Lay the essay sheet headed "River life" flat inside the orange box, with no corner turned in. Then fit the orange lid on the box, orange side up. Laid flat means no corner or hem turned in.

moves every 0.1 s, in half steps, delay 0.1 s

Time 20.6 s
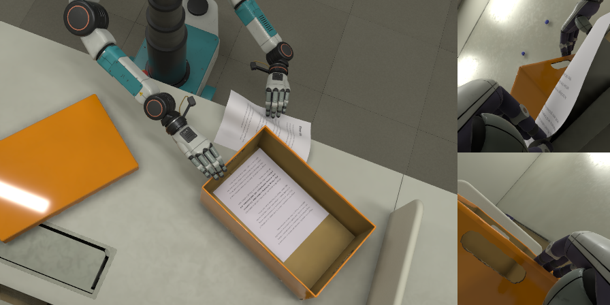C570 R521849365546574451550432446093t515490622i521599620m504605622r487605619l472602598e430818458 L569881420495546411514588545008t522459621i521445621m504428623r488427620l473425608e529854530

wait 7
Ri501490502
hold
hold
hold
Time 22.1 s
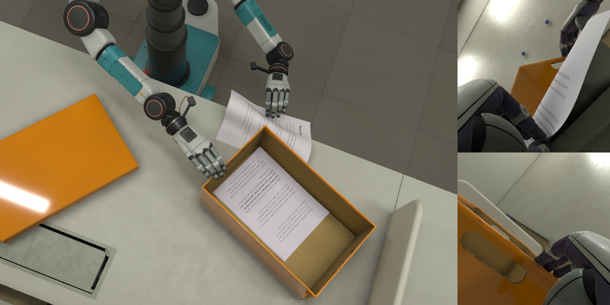C570 R521849365546574451550432446093t515490622i521599620m504605622r487605619l472602598e430818458 L569881420495546411514588545008t522459621i521445621m504428623r488427620l473425608e529854530

hold
hold
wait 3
Ri499490502
hold
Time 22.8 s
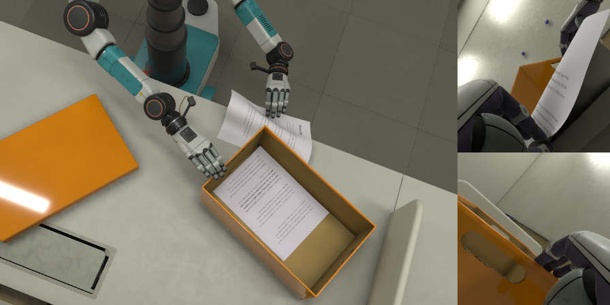C570 R521849365546574451550432446093t515490622i521599620m504605622r487605619l472602598e430818458 L569881420495546411514588545008t522459621i521445621m504428623r488427620l473425608e529854530

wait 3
Ri500490502
hold
hold
Ri501490502
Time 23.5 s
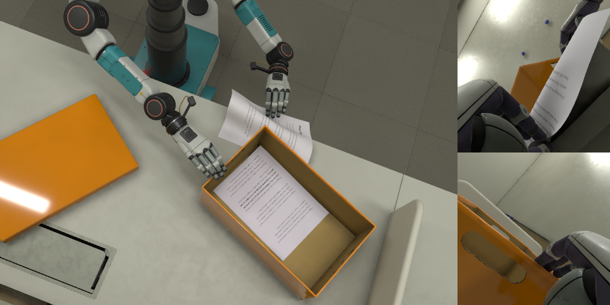C570 R521849365546574451550432446093t515490622i521599620m504605622r487605619l472602598e430818458 L569881420495546411514588545008t522459621i521445621m504428623r488427620l473425608e529854530

hold
hold
hold
hold
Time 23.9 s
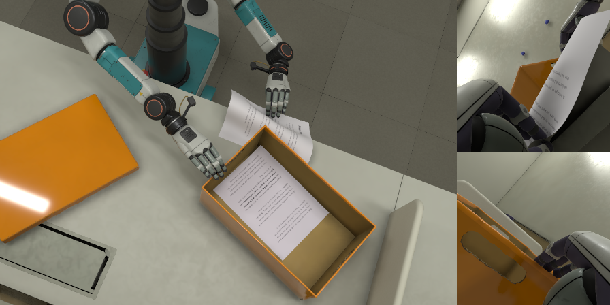C570 R521849365546574451550432446093t515490622i521599620m504605622r487605619l472602598e430818458 L569881420495546411514588545008t522459621i521445621m504428623r488427620l473425608e529854530

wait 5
Ri500490502
hold
hold
hold
hold
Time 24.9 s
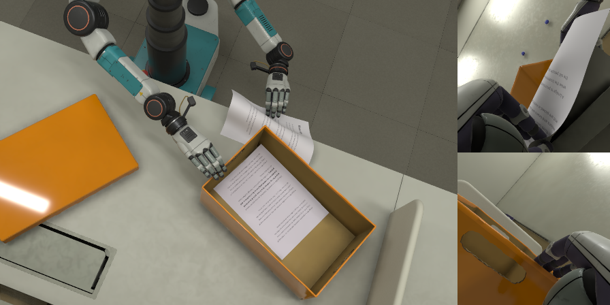C570 R521849365546574451550432446093t515490622i521599620m504605622r487605619l472602598e430818458 L569881420495546411514588545008t522459621i521445621m504428623r488427620l473425608e529854530

hold
hold
Ri499490502
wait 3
Ri500490502
hold
hold
Ri501490502
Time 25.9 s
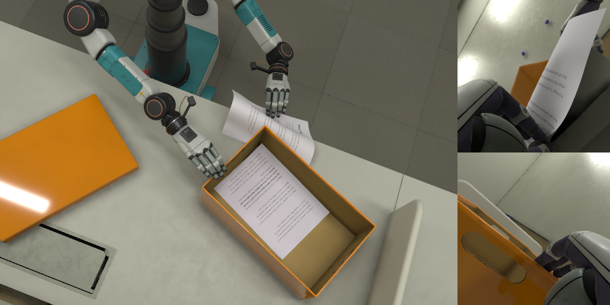C570 R521849365546574451550432446093t515490622i521599620m504605622r487605619l472602598e430818458 L569881420495546411514588545008t522459621i521445621m504428623r488427620l473425608e529854530

hold
hold
hold
hold
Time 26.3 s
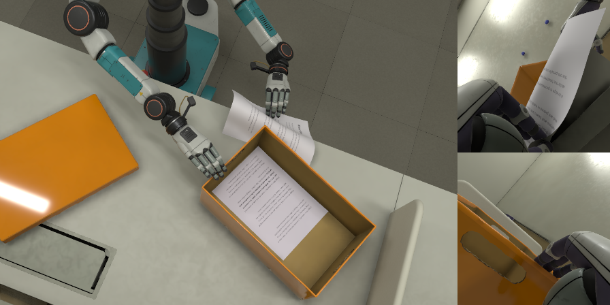C570 R521849365546574451550432446093t515490622i521599620m504605622r487605619l472602598e430818458 L569881420495546411514588545008t522459621i521445621m504428623r488427620l473425608e529854530

hold
hold
hold
hold
hold
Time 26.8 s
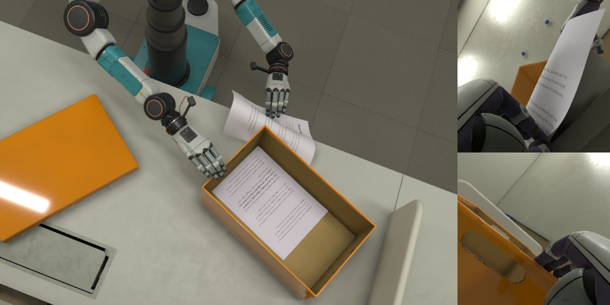C570 R521849365546574451550432446093t515490622i521599620m504605622r487605619l472602598e430818458 L569881420495546411514588545008t522459621i521445621m504428623r488427620l473425608e529854530

hold
hold
Ri499490502
hold
hold
hold
Ri500490502
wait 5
Ri501490502
hold
hold
hold
L508496523e516488525
L518494549e530474548
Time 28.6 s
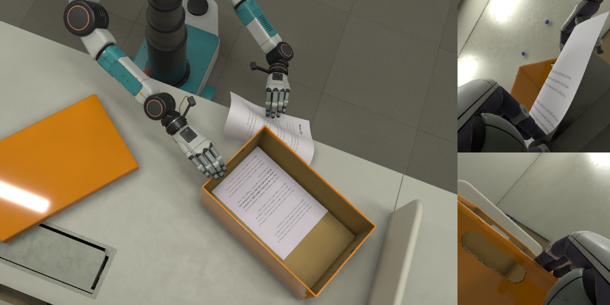C570 R521849365546574451550432446093t515490622i522599620m504605622r487605619l472602598e430818458 L569881421495546411514588545008t522459621i521445621m504428623r488427620l473425608e531853532

L523494560e535468555
R498506500i499490502 L523494560e534466553
R498496500 L521494557e534464549
R498486502 L518492553e532464544
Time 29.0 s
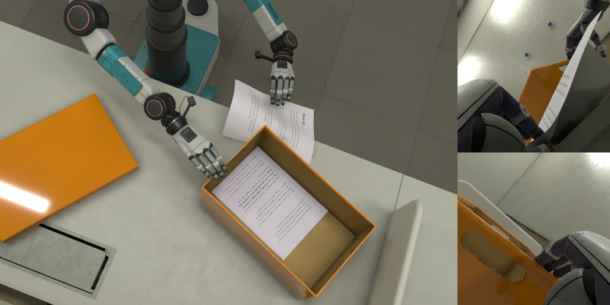C570 R521849365546574451550432446093t515490622i521599620m504605622r487605619l472602598e429817458 L574880434495546411514588545008t522459621i521445621m504428623r488427620l473425608e538845544

R498478502 L513494541e525472532
R498474500i500495501 L510494525e516482519
R500482500i500503500 L505496512e507492509
Ri500511498
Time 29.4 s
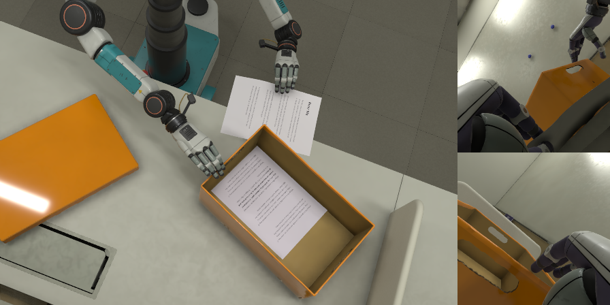C570 R521845365546574451550433446092t515490622i521589622m504605622r487605619l472602598e427815456 L577878442495546411514588545008t522459621i521445621m504428623r488427620l473425608e542840549

Ri500513497
hold
hold
hold
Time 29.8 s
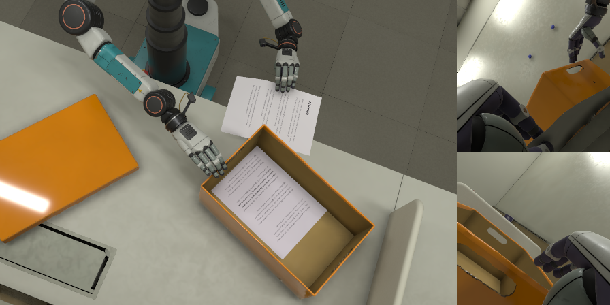C570 R521844365546574451550433445093t515490622i521602619m504605622r487605619l472602598e427814456 L577878442495546411514588545008t522459621i521445621m504428623r488427620l473425608e542840549

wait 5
L504494498
L515478493502504500500
L531454485502508500500e534488499
L542430478504512500500e546486496
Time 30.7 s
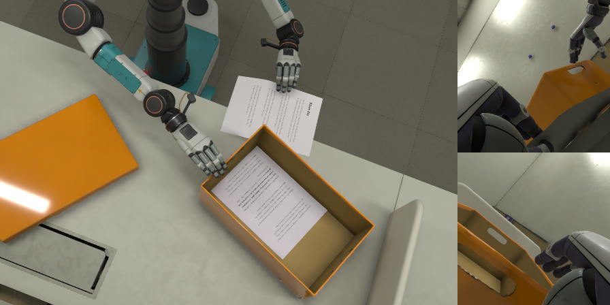C570 R521844365546574451550433445093t515490622i521603619m504605622r487605619l472602598e427814456 L579875441493547412515588545008t522459621i521445621m504428623r488427620l473425608e546839549

L548406472504516498500e562478495
L547384466504518498500e575470490
L543364460506520498500e581466483
L530348455508524495500e584462475
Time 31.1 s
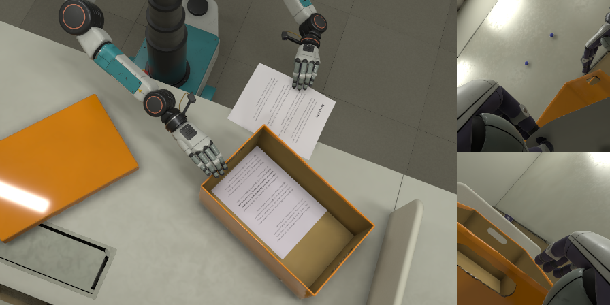C570 R521844365546574451550433445093t515490622i521603619m504605622r487605619l472602598e427814456 L589852434482550415522586546008t522459621i521445621m504428623r488427620l473425608e562833547

L514340453506524496500e586458469
L496338456506522498500e579458463
L479342462506520498500e571460458
L463354467506518496500e563462457
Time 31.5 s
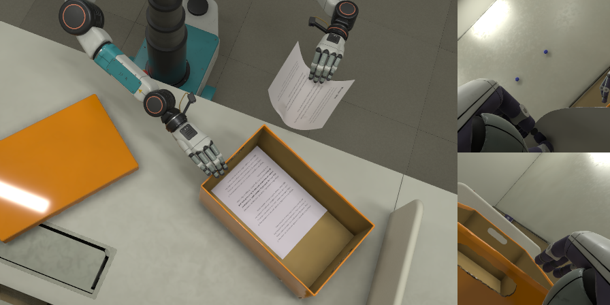C570 R521844365546574451550433445093t515490622i521603619m504605622r487605619l472602598e427814456 L590817424469555423533582546008t522459621i521445621m504428623r488427620l473425608e580823539

L454374474504516496500e553466458
L452396480504514498500e541472461
L459420487502510498500e531476467
L467444493502506498500e520484478
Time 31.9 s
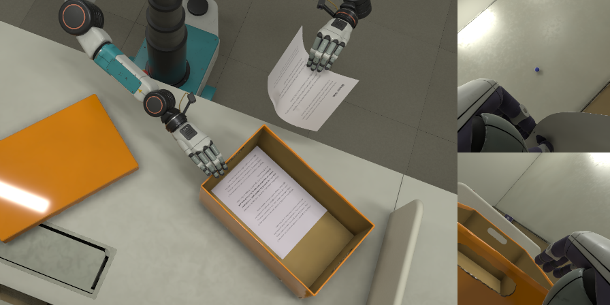C570 R521844365546574451550433445093t515490622i521603619m504605622r487605619l472602598e427814456 L580791419463560429542579545008t522459621i521445621m504428623r488427620l473425608e590815531

L480470498
L492488499
hold
hold
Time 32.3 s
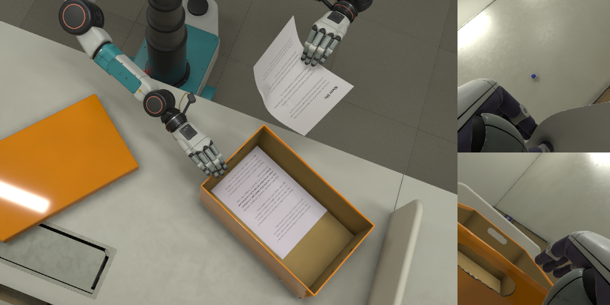C570 R521844365546574451550433445093t515490622i521603619m504605622r487605619l472602598e427814456 L576785418462561430543578545008t522459621i521445621m504428623r488427620l473425608e592814529

hold
hold
hold
hold
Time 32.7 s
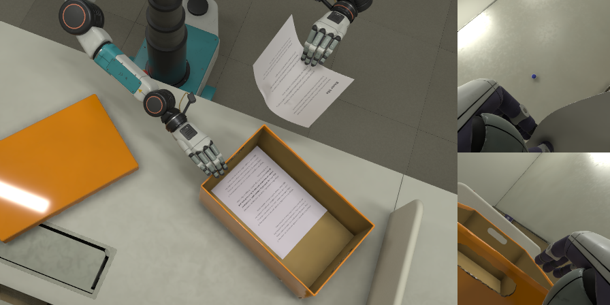C570 R521844365546574451550433445093t515490622i521603619m504605622r487605619l472602598e427814456 L576785418462560430543579545008t522459621i521445621m504428623r488427620l473425608e592814529

hold
hold
hold
hold
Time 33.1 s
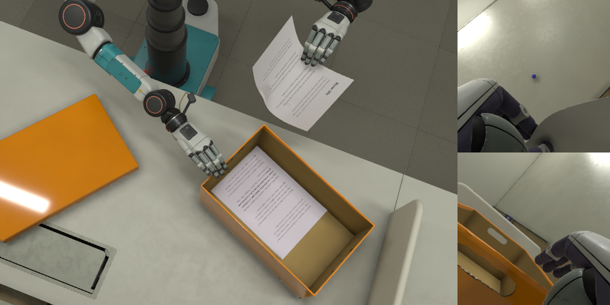C570 R521844365546574451550433445093t515490622i521603619m504605622r487605619l472602598e427814456 L576785418462560430543579545008t522459621i521445621m504428623r488427620l473425608e592814529

hold
hold
hold
hold
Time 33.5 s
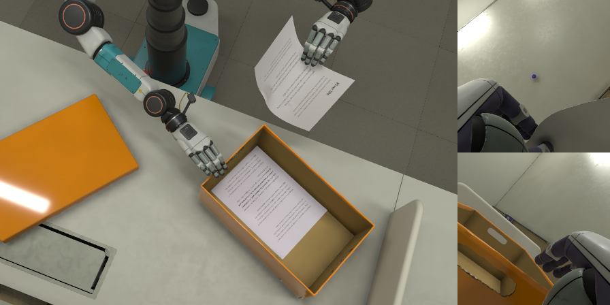C570 R521844365546574451550433445093t515490622i521603619m504605622r487605619l472602598e427814456 L576785418462560430543579545008t522459621i521445621m504428623r488427620l473425608e592814529

hold
hold
hold
Le495520486
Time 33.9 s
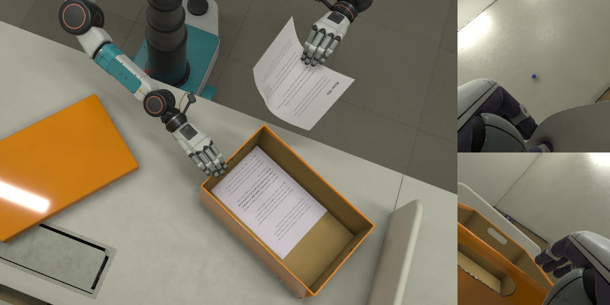C570 R521844365546574451550433445093t515490622i521603619m504605622r487605619l472602598e427814456 L576785418462560430543579545008t522459621i521445621m504428623r488427620l473425608e592814529

Le488542471
Le483550461
Le480550457
L500498502e478548454
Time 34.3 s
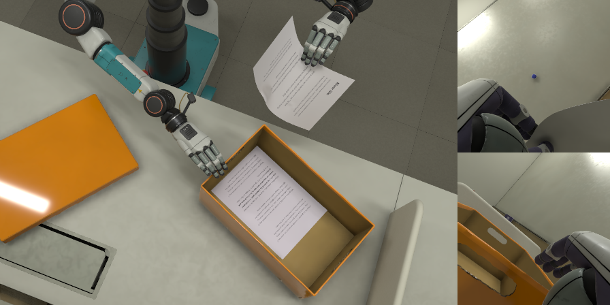C570 R521844365546574451550433445093t515490622i521603619m504605622r487605619l472602598e427815456 L576785418462560430543579545008t522459621i521445621m504428623r488427620l473425608e588824521

L500498502500502500500e478544450
Le478542446
L500500500e475540444
Le473536442
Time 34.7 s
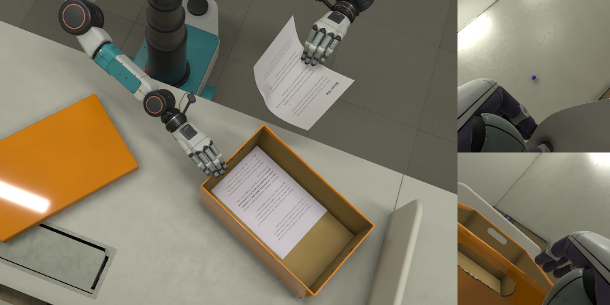C570 R521845365546574451550433445093t515490622i521603619m504605622r487605619l472602598e427814456 L576785418461560430543579544008t522459621i521445621m504428623r488427620l473425608e583834509

Le473532442
Le483520459
hold
hold
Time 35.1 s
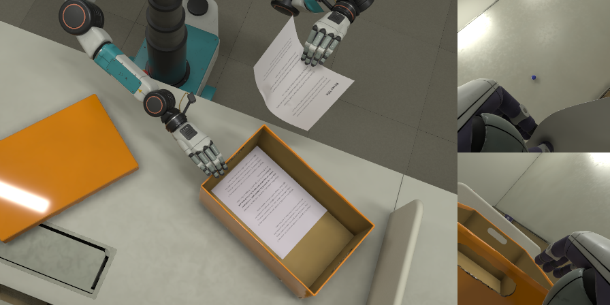C570 R521845365546574451550433445093t515490622i521603619m504605622r487605619l472602598e427814456 L577786418461560430543579544008t522459621i521445621m504428623r488427620l473425608e579839501

hold
hold
hold
hold
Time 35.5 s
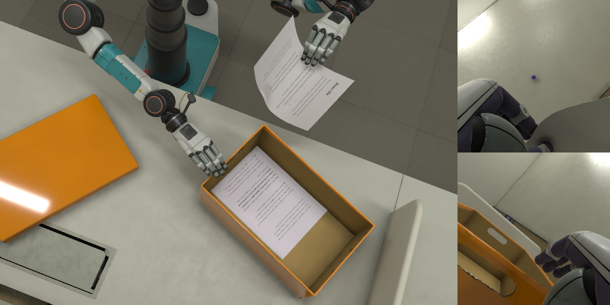C570 R521844365546574451550433445093t515490622i521603619m504605622r487605619l472602598e427814456 L577785418461560430543579544008t522459621i521445621m504428623r488427620l473425608e579838501

hold
hold
hold
hold
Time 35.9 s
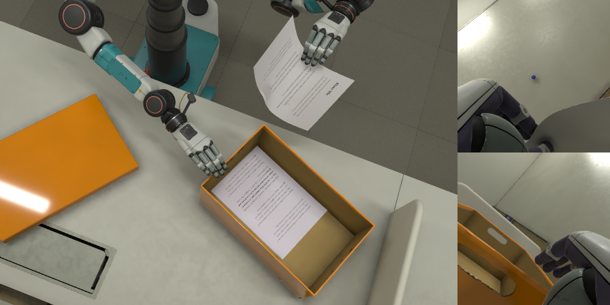C570 R521844365546574451550433445093t515490622i521603619m504605622r487605619l472602598e427814456 L577785418461560430543579544008t522459621i521445621m504428623r488427620l473425608e579838501

hold
hold
hold
hold
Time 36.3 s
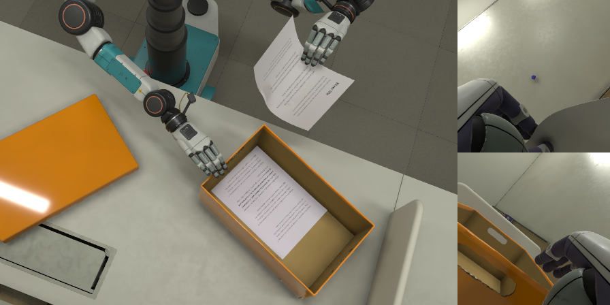C570 R521844365546574451550433445093t515490622i521603619m504605622r487605619l472602598e427814456 L577785418461560430543579544008t522459621i521445621m504428623r488427620l473425608e579838501

hold
R504496502t500503500i500498501m500496500r500497500l500498501 L498494478
R506494502500500502500t500506500i500495501m500493500r500494500l500496502 L496486450502500498500
R508494501t500509500i500492502m500490500r500491500l500494503 L496480424504500498500
R508494503502500502500t500510500i500492502m500489500r500490500l500494503 L494476406504500498500
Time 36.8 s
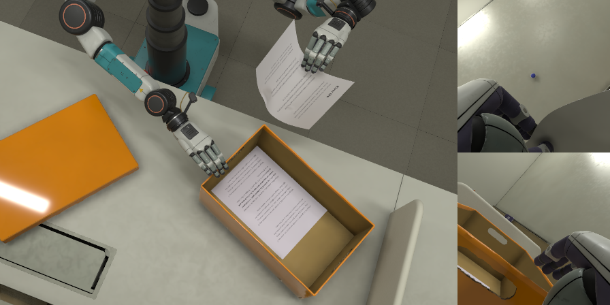C570 R522844365545575451551434445087t515496622i521598620m504598623r488599619l472598600e428814456 L576783408462562431544578545008t522459621i521445621m504428623r488427620l473425608e584834495

R508494503t500511500i500493502m500489500r500489500 L494474398504498496500
R508492503t500511500i500492502m500489500r500489500l500495502 L494474398502498496500
R508492503t500511500i500491501m500489500r500489500l501494502 L494480398504500496500
R508494503502502500500t500509500i500490501m500489500r500489500l501494502 L496488396504498496500
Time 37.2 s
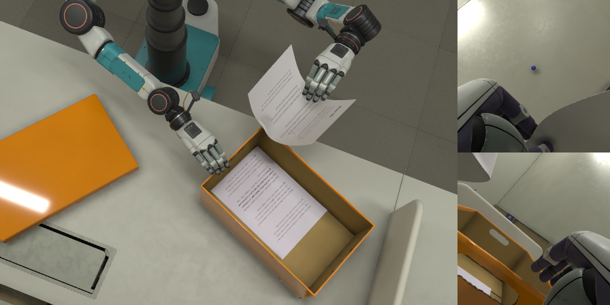C570 R524842366545575452551434445063t515509622i521588623m504584623r488586620l472591603e428812455 L574778385463565434547575548008t522459621i521445621m504428623r488427620l473425608e591822481

R508494503502502502500t500506500i500489500m500495500r500490500l500495502 L496500396505498494500e526438450
R508494503t500505500i500490500m500495500r500495500l500496502 L496512396507500491500e522434452
R508492503t500505500i500497500m500496500r500496500l500495502 L496518396507500491500e516432447
R508494501502500502500t500505500i500497500m500497500l500493502 L496518398505498494500e510430447
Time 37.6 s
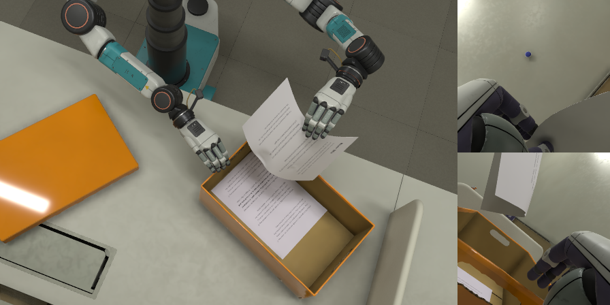C570 R525841367543576452551435444045t515516622i521577623m504577623r488577620l472585606e429812455 L573781362467571438551569552008t522459621i521445621m504428623r488427620l473425608e596807469

R506494502t500506499i500493500m500497500l500492502 L497514414505498494500
R504494504t500496500i500498500m500500501l500499500 L498510430503498494500
R504496504t500498500l500499500 L497512436504500496500
R506496502t499500500m500501500l500498500 L495522438503500494500
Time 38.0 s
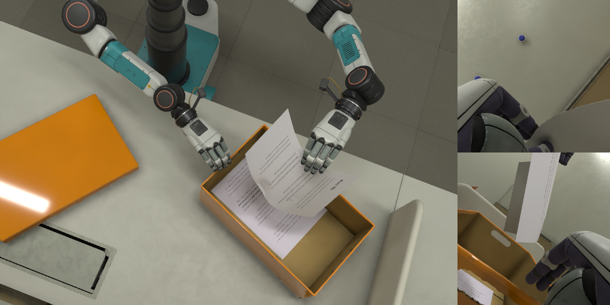C570 R527840367543577453552436443042t515517622i521574623m504575623r488575620l472580607e430810454 L573784345470575441553564555008t522459621i521445621m504428623r488427620l473425608e596793459

R506496502t500503500 L495536440505498494500
R504496504502500502500 L486556449507498493500
R502496502l501499500 L477578462509500489500
Rl501499500 L474594472511500489500
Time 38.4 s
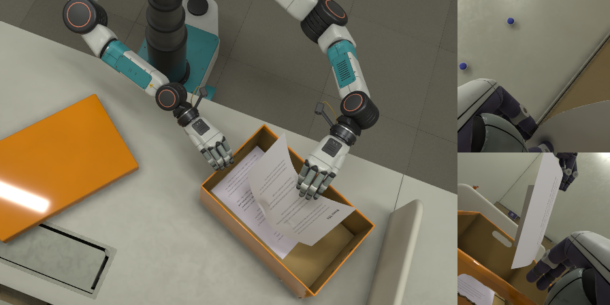C570 R528840367542578454552437442040t515520622i521575623m504575623r488575620l472577607e431809453 L570797333476580446557557559008t522459621i521445621m504428623r488427620l473425608e590794449

L476598476509500489500
L476596478509500489500
Rl500499500 L480592482509500489500
L489584489509500491500
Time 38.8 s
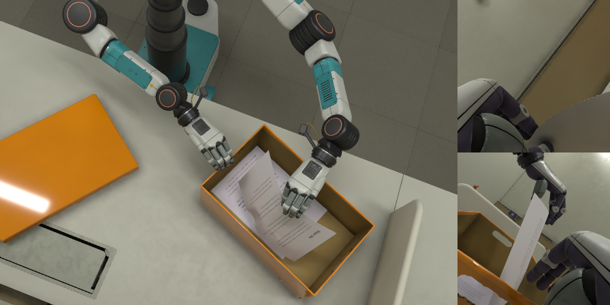C570 R528840367542578454552437442040t515520622i521575623m504575623r488575620l473576607e431809453 L566819329482586452561547563008t522459621i521445621m504428623r488427620l473425608e583801444

L500574500507500493500e490516499
L507566509505500494500
L513562517507500493500
L518554523509500491500
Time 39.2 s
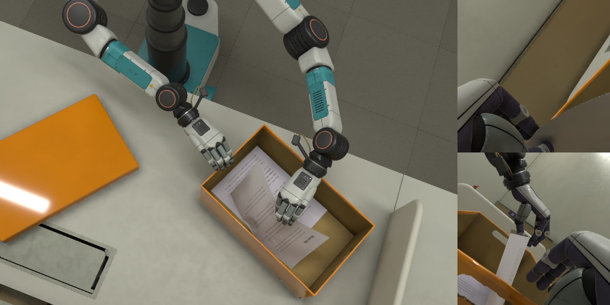C570 R528840367542578454552437442040t515520622i521575623m504575623r488575620l473575607e431809453 L567835330487590457564540566008t522459621i521445621m504428623r488427620l473425608e582805444

L522548524513498487500
L524544524515500485500
L524542526517500485500
L520544524519500482500
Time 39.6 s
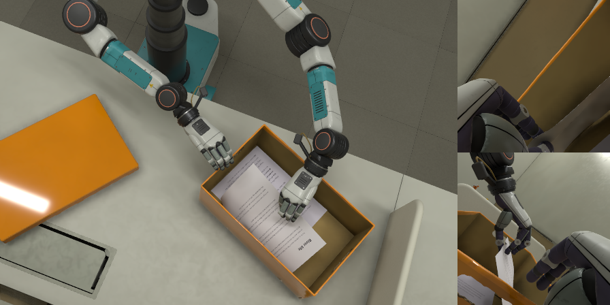C570 R528840367542578454552437442040t515520622i521575623m504575623r488575620l473575607e431809453 L573846336497595468567526570008t522459621i521445621m504428623r488427620l473425608e583805446

L516544519522500478500
L513540515522500478500
R502500502 L511530511519500482500
L509518507513500487500
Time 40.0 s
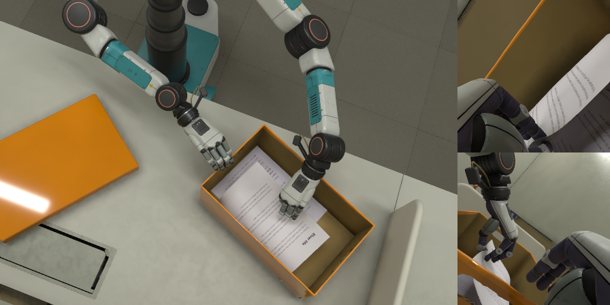C570 R528840367542578454552437442040t515520622i521575623m504575623r488575620l473575607e431809453 L577855340512598483569504572008t522459621i521445621m504428623r488427620l473425608e581804443

L502506504
hold
hold
hold
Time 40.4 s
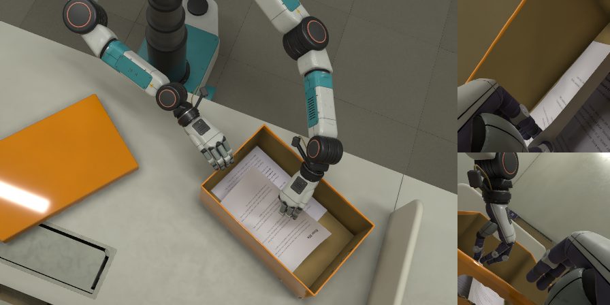C570 R528840367542578454552437442040t515520622i521575623m504575623r488575620l473575607e431809453 L577856340514598485570501572008t522459621i521445621m504428623r488427620l473425608e581803443

hold
hold
R498496500
hold
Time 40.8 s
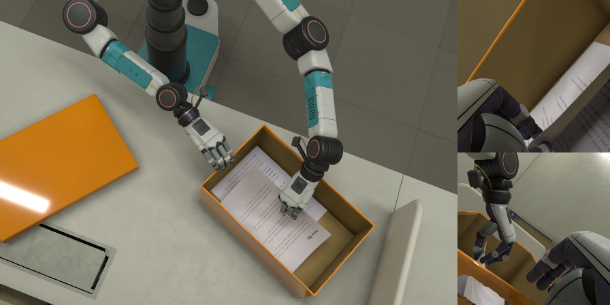C570 R528840367542578454552437442040t515520622i521575623m504575623r488575620l473575607e431809453 L577856340514598485570501572008t522459621i521445621m504428623r488427620l473425608e581803443

R500498502
hold
R500500500 L500500500
R500500500
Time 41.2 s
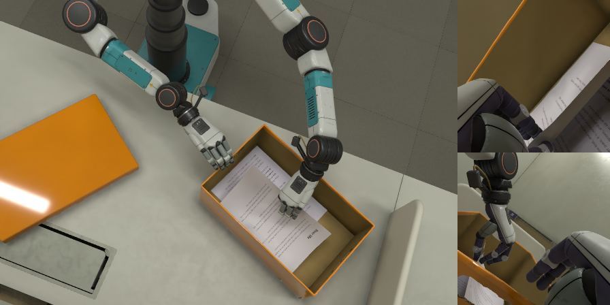C570 R528839367542578454552437442040t515520622i521575623m504575623r488575620l473575607e431809454 L577856340514598485570501572008t522459621i521445621m504428623r488427620l473425608e581803443

hold
L500498502
Lt494510500i500489502m500508500r500508500l499506500
Lt491517500i500484502m500504500r500504500l500503500
Lt492520500i500481502m500499500r500499500l500499500
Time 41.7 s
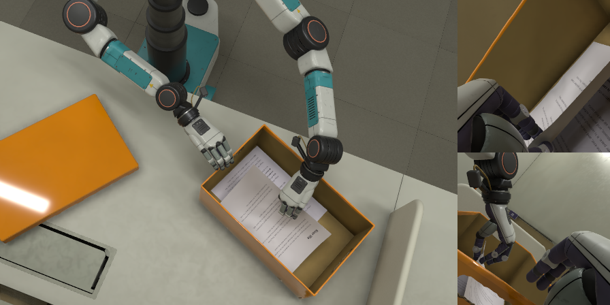C570 R528839367542578454552437442040t515520622i521575623m504575623r488575620l473575607e431809453 L577856340514598485569501572012t519463621i521440622m504431623r488431620l472428608e581803443

Lt497515501i500487501m500492500r500492500l500493499
Lt501511500i500491500m500490500r500490500l500491499
Lt502509500i500491500m500489500r500489500l500490498
Lt501510500i500490500m500489500r500489500l500491498
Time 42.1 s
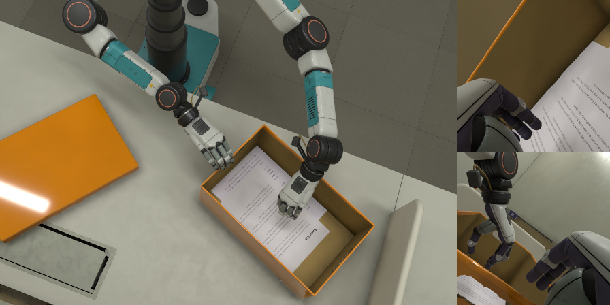C570 R528839367542578454552437442040t515520622i521575623m504575623r488575620l473575607e431809453 L577856340514598485569501572044t514482622i521423623m504424623r488423620l472421607e581803443

Lt500511500i500489500m500489500r500489500l500491497
L498498500t500512500i500490499m500489500r500489500l500491497
Lt500512500i500490498m500489500r500489500l500492497
Lt500511500i500490498m500489500r500489500l500492497
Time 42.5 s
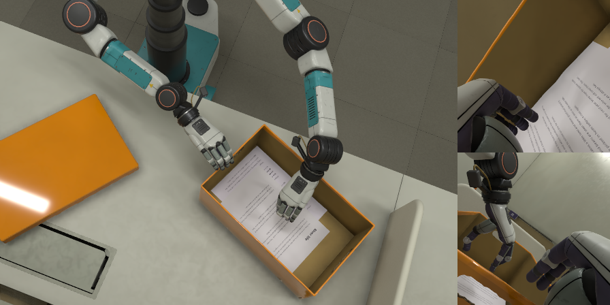C570 R528839367542578454552437442040t515520622i521575623m504575623r488575620l473575607e431809453 L577856340514598485570501572070t515495622i521410623m504410623r488409620l472410604e581803443

Lt500511500i500490497m500489500r500490500l500492496
Lt500510500i500491498m500490500l499492496
hold
Lt500503500r500497500
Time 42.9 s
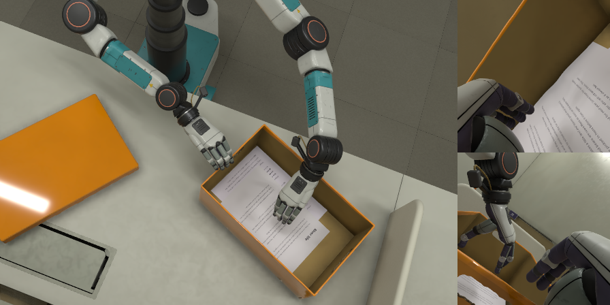C570 R528840367542578454552437442040t515520622i521575623m504575623r488575620l473575607e430809453 L577856340514598485570501572093t515508622i521398620m504397623r488398620l472400599e581803443

Lr500497500
hold
hold
L500496502
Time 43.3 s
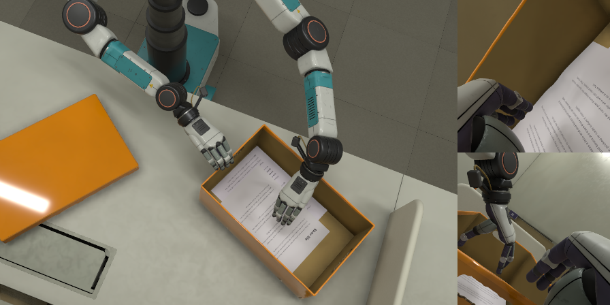C570 R528839368542578454552437442040t515520622i521575623m504575623r488575620l473575607e431809453 L577856341514598485569501572093t515510622i521396619m504395623r488395620l472398598e581803443

R502510496 L500482500
R505520494 L500462500498500502500
R507528493 L502442504494500504500
R508532495 L504428506493500507500
